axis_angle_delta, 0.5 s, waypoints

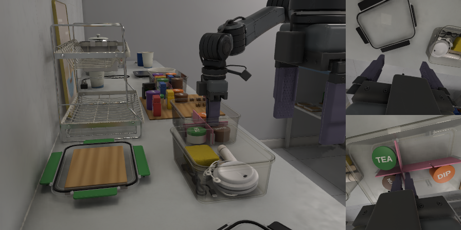R 383 -51 48, 0 0 -100, -2 -100 0, 12. L 419 409 197, 0 0 -100, 0 -100 0, 94. Base. Camera 674 758 324, -20 -93 -29, -98 21 0

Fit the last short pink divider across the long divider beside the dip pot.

right position: -0.6 -1.9 6.0; rotation: 0.01 -0.03 -1.00 5.3; gripper: 1.9
base: 0.0 0.0 0.0
